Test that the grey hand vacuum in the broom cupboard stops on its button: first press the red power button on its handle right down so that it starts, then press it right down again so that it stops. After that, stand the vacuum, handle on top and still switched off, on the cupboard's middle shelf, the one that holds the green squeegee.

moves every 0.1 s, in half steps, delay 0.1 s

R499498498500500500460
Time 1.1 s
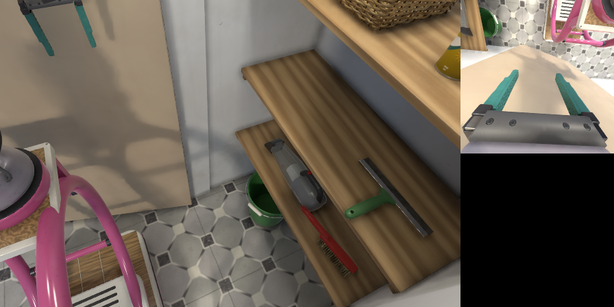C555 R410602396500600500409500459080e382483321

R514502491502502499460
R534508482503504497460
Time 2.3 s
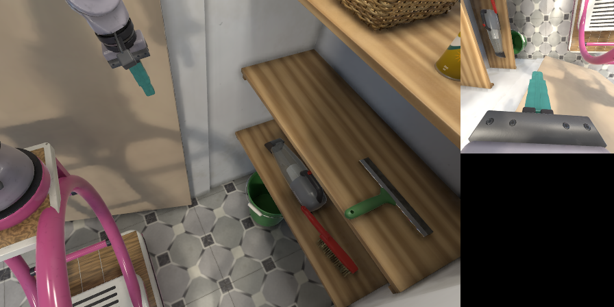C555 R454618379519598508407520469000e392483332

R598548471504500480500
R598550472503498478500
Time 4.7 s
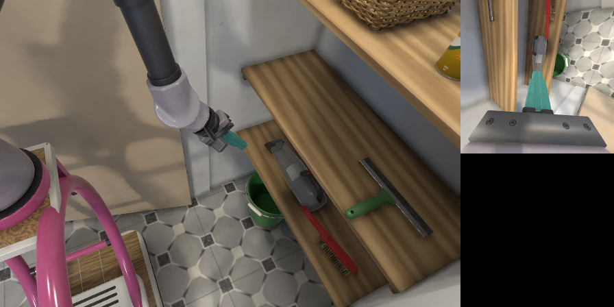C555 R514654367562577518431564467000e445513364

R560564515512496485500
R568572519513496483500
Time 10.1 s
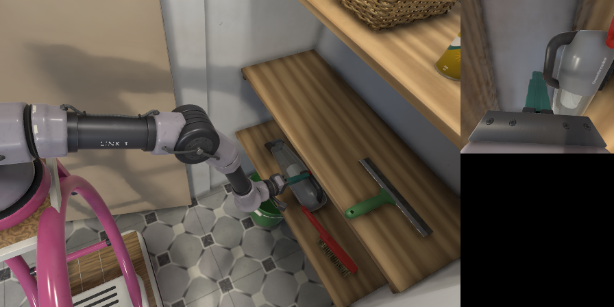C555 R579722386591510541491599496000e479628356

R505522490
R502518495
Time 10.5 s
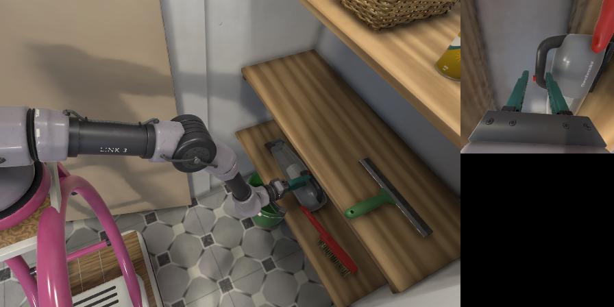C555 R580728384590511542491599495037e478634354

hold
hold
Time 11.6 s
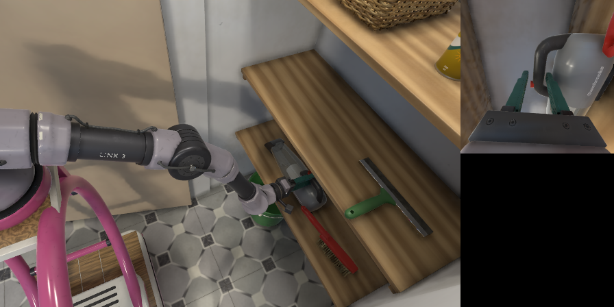C555 R587729387590510542491599495037e474642353

R511486507504500494500
R502474506504502488500
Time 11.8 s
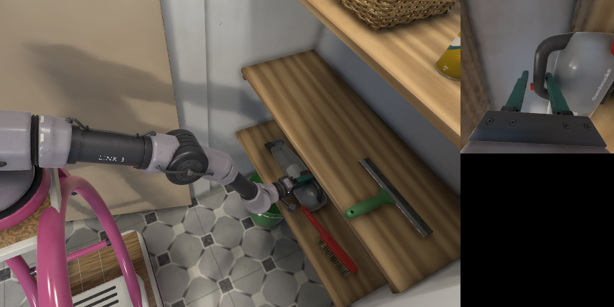C555 R589729388590509542491600496037e472645352

R498468505506502487500
R498466507506500487500
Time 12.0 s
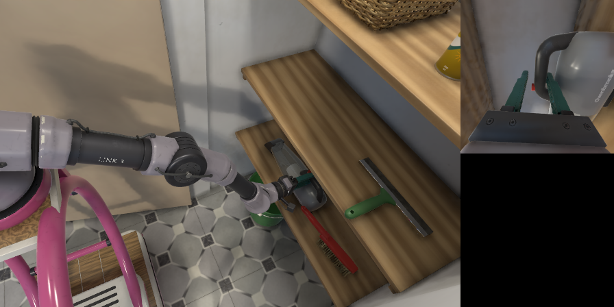C555 R589728388591506541494600497038e472647351

R501476502504500492462
R499488498
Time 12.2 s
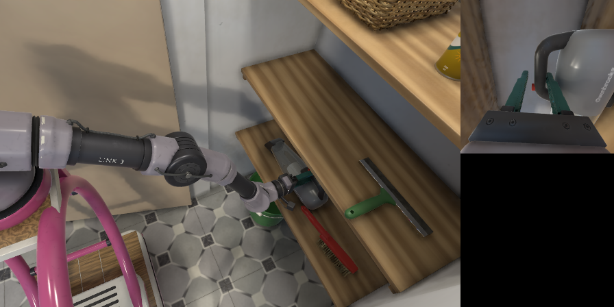C555 R588725390591501541499600500038e471647351

hold
hold
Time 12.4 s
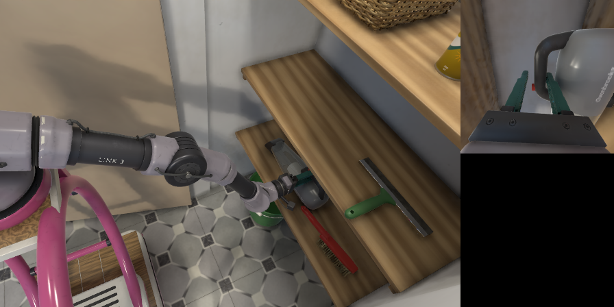C555 R588725389591501541500600500026e472647351

hold
hold
R500488500
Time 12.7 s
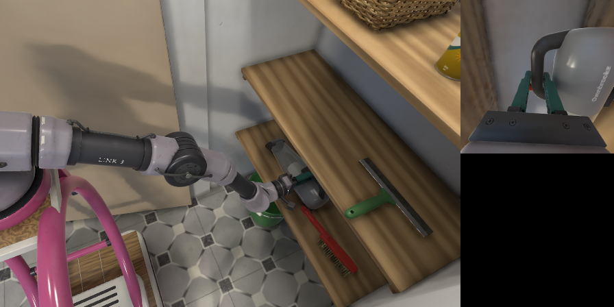C555 R589725389591501541500600498025e471647351

R500474500
R500456500
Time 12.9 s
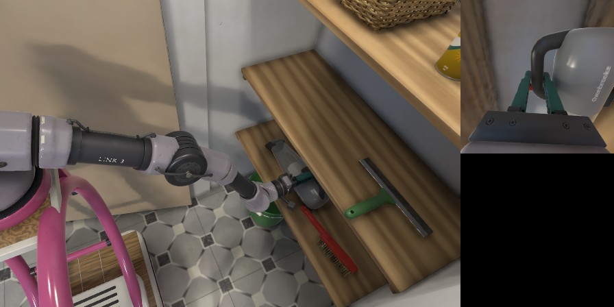C555 R588724389591501541500600498025e472647351

R499444503
R498436507
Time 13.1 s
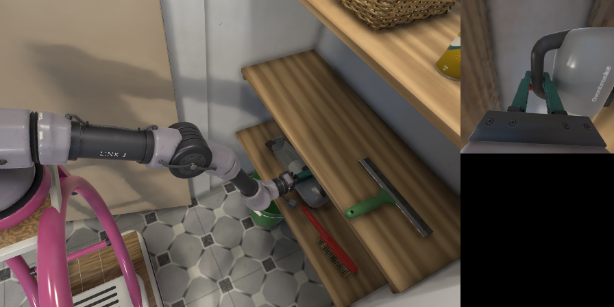C555 R588719389591501541500600498025e475640353

R496432512
R496434514
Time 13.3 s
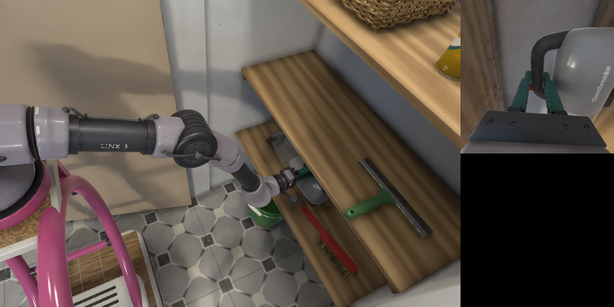C555 R588713390591501541500600498025e478632356

R496446512
R498458507
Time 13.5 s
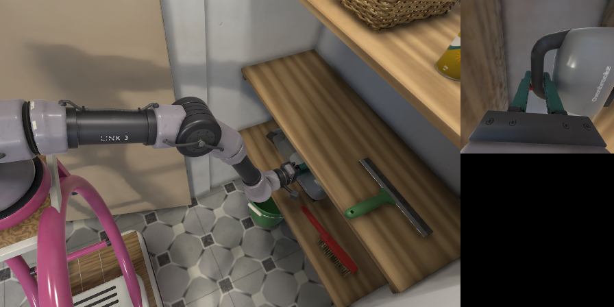C555 R588707392591501541500600498025e480624358

R499476503
R500488500
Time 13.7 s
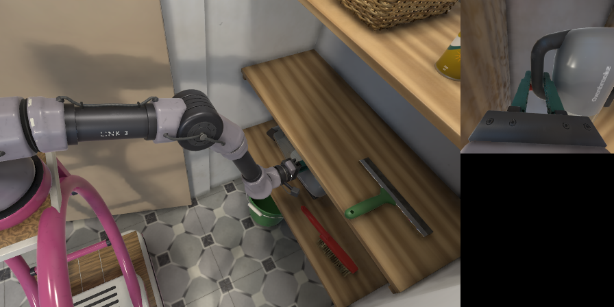C555 R588704393591501541500600498025e481619360

hold
R500492500506500500500
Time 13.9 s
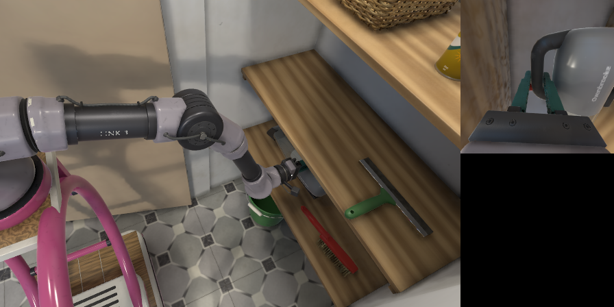C555 R588704393591501541500600498025e481619360

hold
R497492499507500502500
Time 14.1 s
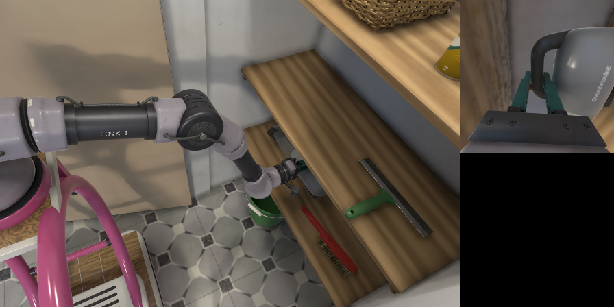C555 R588704393591500541501600499025e481619360

hold
R499492498
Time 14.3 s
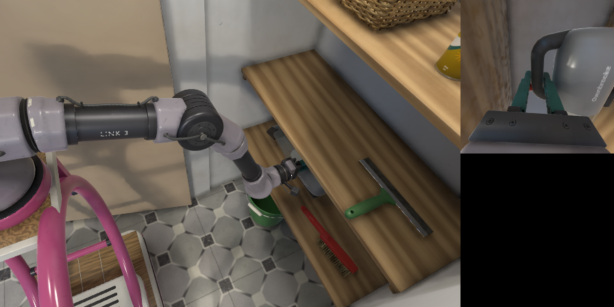C555 R587704393591500541500600500025e481619360

hold
hold
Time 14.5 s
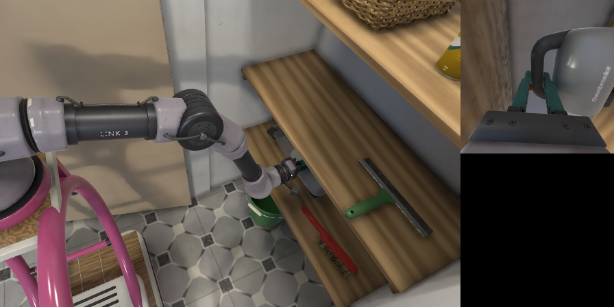C555 R588704393591500541500600499025e481619360

hold
R499492498
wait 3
R482490489
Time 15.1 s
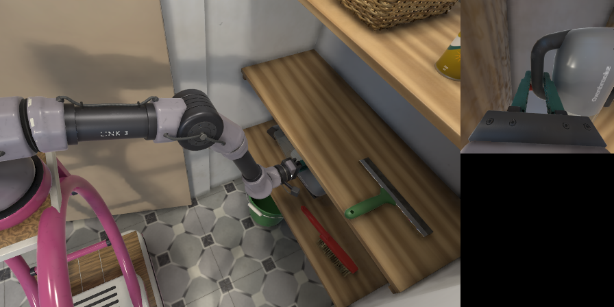C555 R588704393591500541500600499025e481619360

R459488478e511472490
R439486470e514462485
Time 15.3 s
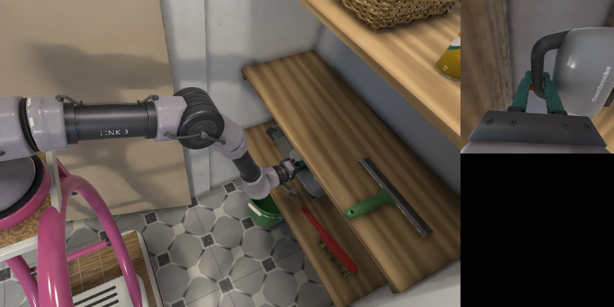C555 R585703391591501541500600500025e481618360

R424484465e515460482
R413484462e516462478
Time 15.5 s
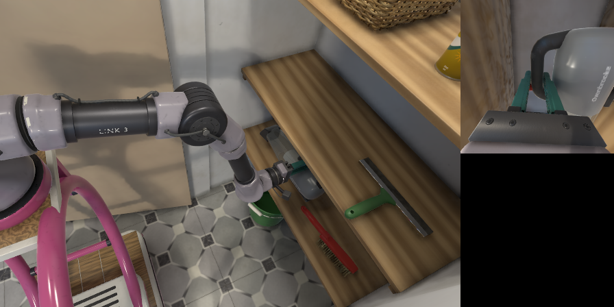C555 R578702388591501541499600500025e483612358

R407484458506500498500e515468469
R405482457e517472463
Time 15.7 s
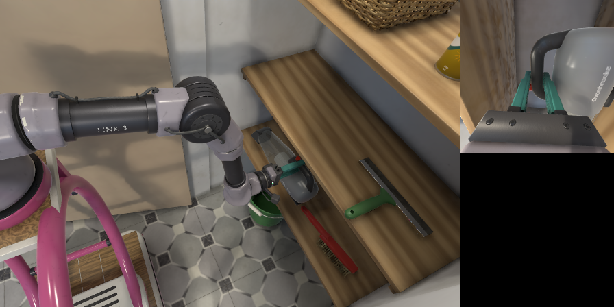C555 R570701385591501541499600500025e485607356

R402478455e517474456
R407464458e515468452
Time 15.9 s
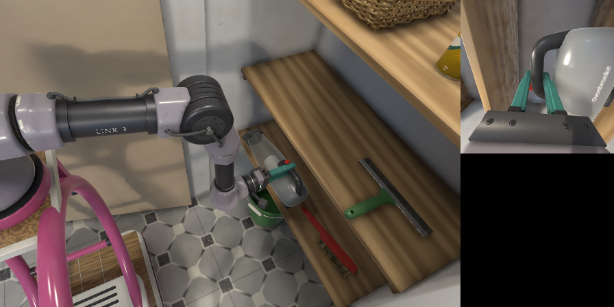C555 R560700380591501541499600500025e486603353

R415450464e515458451
R433426470e513440453
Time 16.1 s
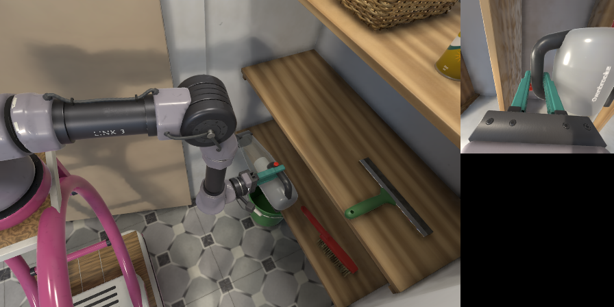C555 R547696375591501541499600500025e488599348

R451406481e508422461
R473392490e500408475
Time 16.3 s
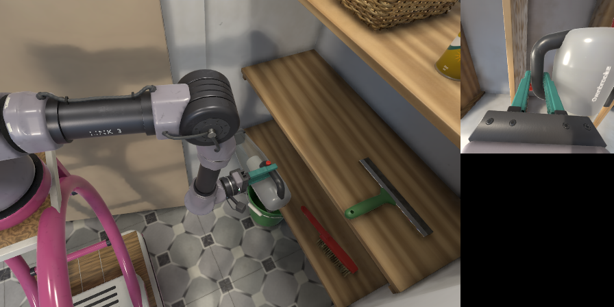C555 R540688372591501541499600500025e489593344

R486388496e493400486
R494384502e485396494
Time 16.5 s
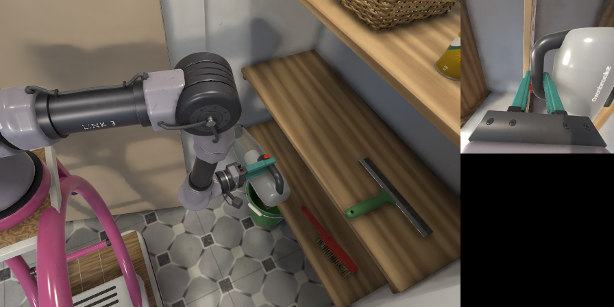C555 R538677371591501541499600500025e489582341

R497382503e478392499
R499384503e470392500
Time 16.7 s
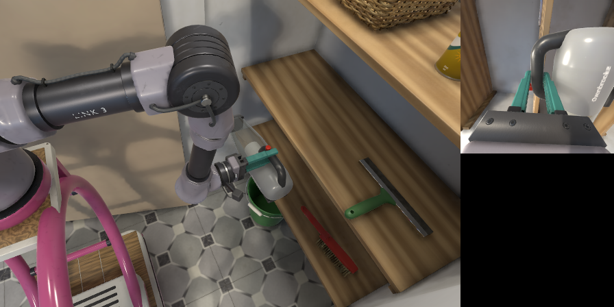C555 R538665371591501541500600500025e488570341

R498384501e464394500
R498384501e456394502
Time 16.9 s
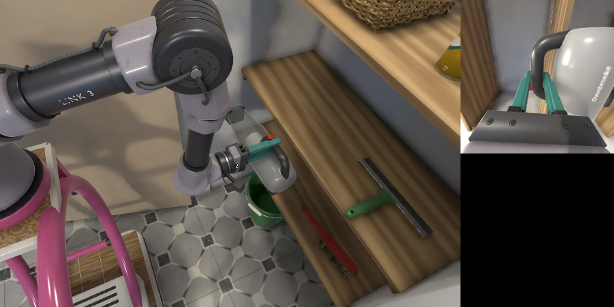C555 R538653371591501541500600500025e484558342

R499384503e448396503
R504384505e442398503
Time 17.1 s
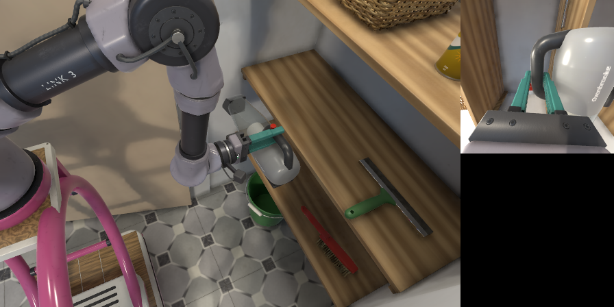C555 R537644372591500541500600500025e479546343

R513388506e438404504
R531402517e444424509
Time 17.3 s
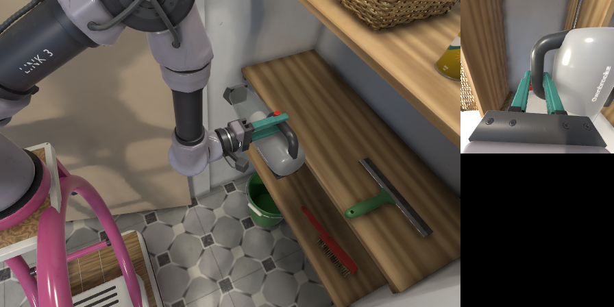C555 R538632372591500542500600500025e473535344

R553420524e456448513
R571446533e479480518
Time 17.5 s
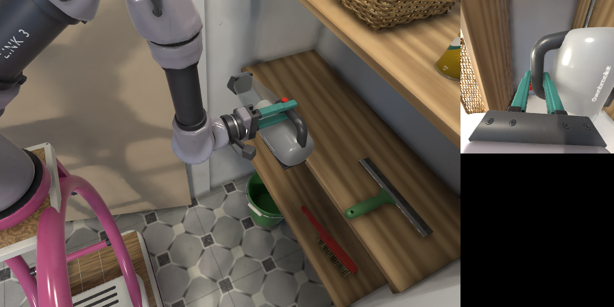C555 R543620375591500542500600500025e466526345

R580470536e498504520
R584490541e512522521
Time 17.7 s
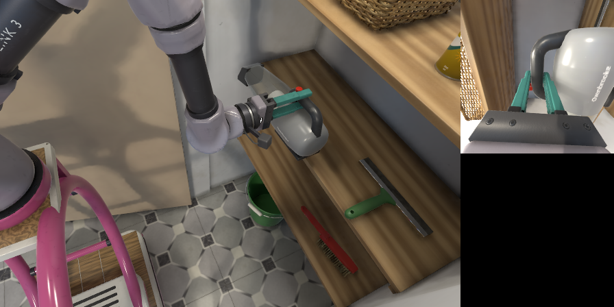C555 R551615378591499541501600500025e463523347

R585498538e518532521
R583500537e520536521
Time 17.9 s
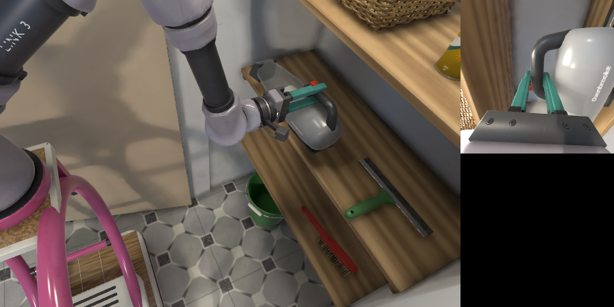C555 R561615383591499541501600500025e464525350

R579500534e521538518
R568504532e520538516
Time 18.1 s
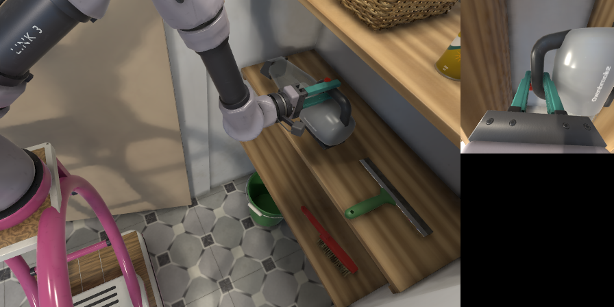C555 R570616387591499541501600500025e466529352

R553510524e521538512
R537520515e522538507
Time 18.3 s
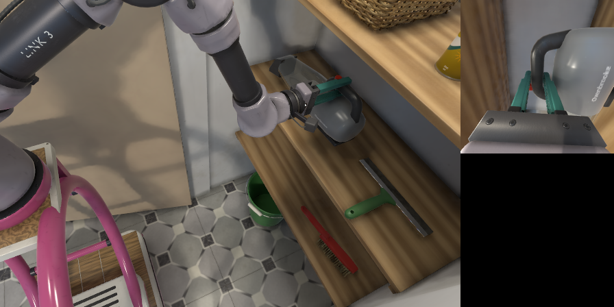C555 R577617391591499541501600500025e469533355

R524530509e521540505
R511538502e522540503
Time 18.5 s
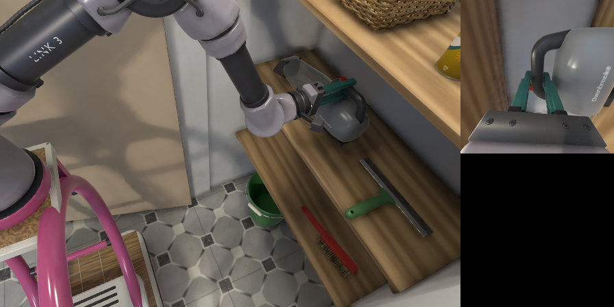C555 R581620393591499541501600500025e471537356

R503540497e521538499
R501536489e518534496
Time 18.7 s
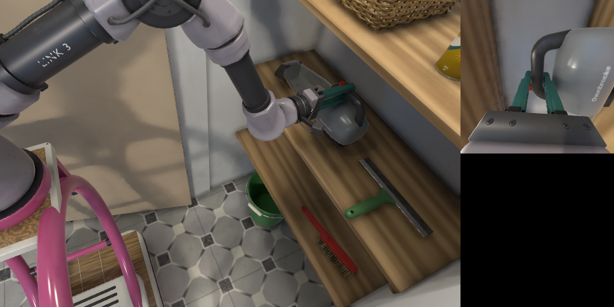C555 R582626393591500541500600500025e473542357

R502528489e515528495
R502522489e514524493
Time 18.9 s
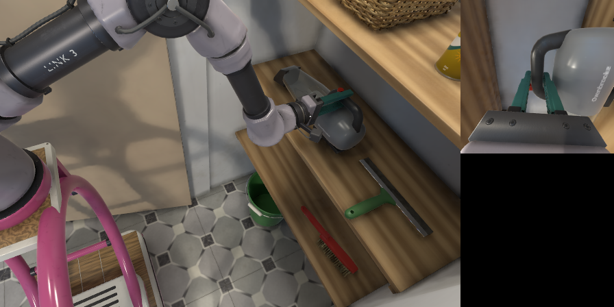C555 R582630392591500541500600500025e475545357

R501518491e513522494
R501514491e509518497
